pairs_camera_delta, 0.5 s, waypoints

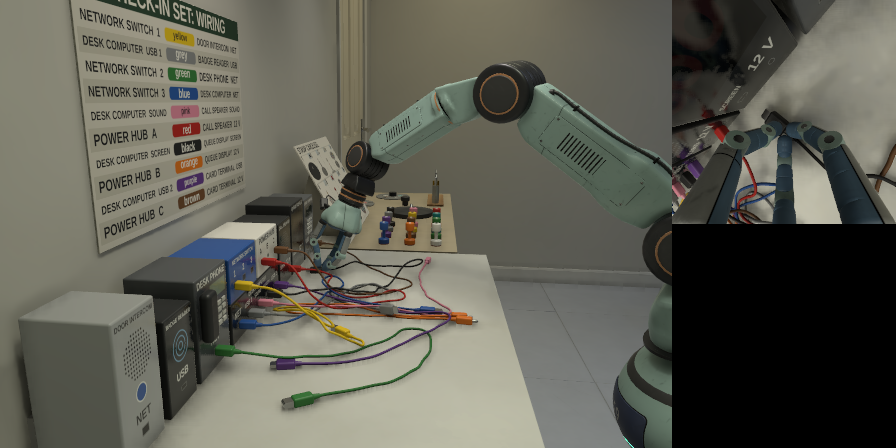R -27 89 1233, -38 91 18, 92 36 14, 6, tips 0 -11 149, 9 6 148, -9 6 147. Base. Camera 381, -1 -98 -22

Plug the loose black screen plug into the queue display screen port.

position x=+0 y=-2 z=+0 rotation rx=+0.0 ry=+0.0 rz=+0.1 grip=+27 thumb thumb_x=+0 thumb_y=-14 thumb_z=-4 index index_x=+13 index_y=+6 index_z=-3 middle middle_x=-13 middle_y=+6 middle_z=+0 | base forward=+0 left=+0 turn_left=+0.0
